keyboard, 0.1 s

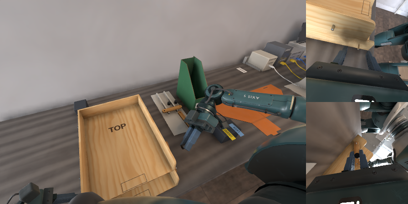R 110 425 256, -54 49 -68, 32 -62 -71, 15. L -194 467 88, 69 67 29, 39 -1 -92, 56. Base. Head -23 42. Camera 498, 0 67 74, 100 0 0

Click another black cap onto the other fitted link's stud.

R> a6 f8 s9 k1 x14
